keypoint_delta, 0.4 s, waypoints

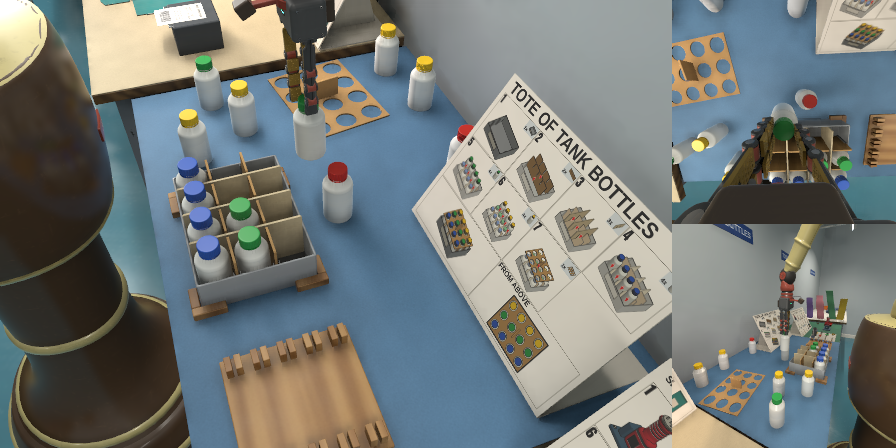R -50 549 766, 2 100 1, 33 0 -94, 31. Base. Camera 777, 0 75 66, 100 0 0

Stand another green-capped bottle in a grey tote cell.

R376491420501499491496499505 B500500500
